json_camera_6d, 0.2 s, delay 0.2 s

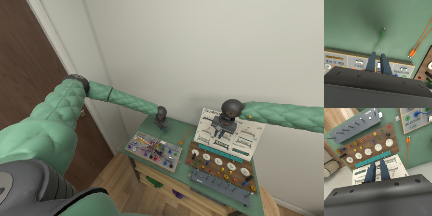R 330 163 638, 0 77 63, -82 -36 44, 14. L 3 176 911, 6 70 71, 90 27 -35, 15. Camera 826, 0 -78 -63
{"right": {"position": [0.330, 0.163, 0.638], "rotation": [-0.567, 0.525, -0.635, -0.823, -0.357, 0.441], "gripper": 0.014}, "left": {"position": [0.003, 0.176, 0.911], "rotation": [0.435, -0.662, 0.610, 0.898, 0.272, -0.345], "gripper": 0.015}}

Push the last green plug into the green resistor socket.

{"right": {"position": [0.329, 0.163, 0.638], "rotation": [-0.567, 0.525, -0.635, -0.824, -0.357, 0.441], "gripper": 0.014}, "left": {"position": [0.004, 0.177, 0.939], "rotation": [0.355, -0.882, 0.309, 0.912, 0.254, -0.322], "gripper": 0.015}}
